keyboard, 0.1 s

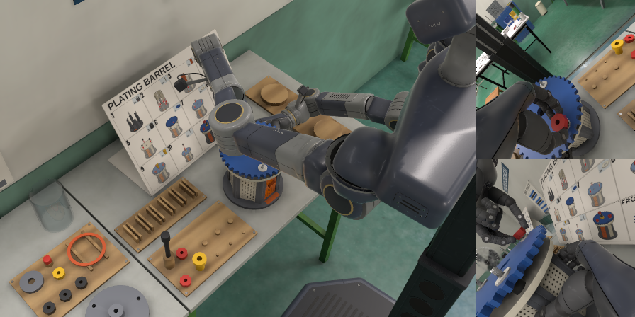R 82 1246 1016, -25 14 -96, -97 0 25, 87, tips 15 -7 125, 21 95 125, 4 95 126, -13 95 121, -28 91 108. L 3 1148 981, 1 100 0, -60 0 80, 24, tips 17 -27 124, 24 -65 125, 5 -66 125, -10 -43 56, -22 -42 51. Base. Camera 1331, 2 78 62, 100 -2 0

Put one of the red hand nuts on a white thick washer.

R> x15 L> z5 thumb 0 2 0 index 0 -2 0 middle 0 -2 0
